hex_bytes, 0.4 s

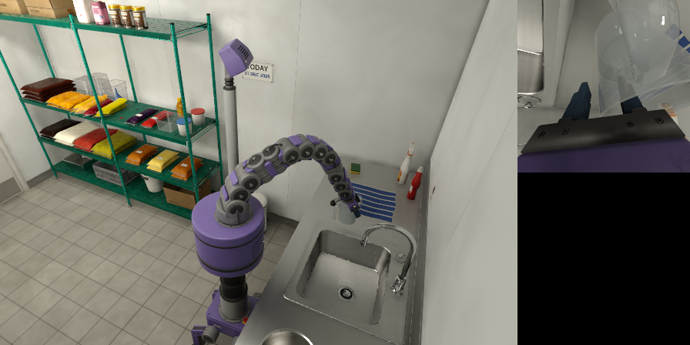R 532 1156 1279, 46 87 15, -20 -7 98, 47. Base. Camera 1425, 0 57 82, 100 0 0

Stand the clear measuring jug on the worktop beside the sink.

7C880E7258008008007F0800800800
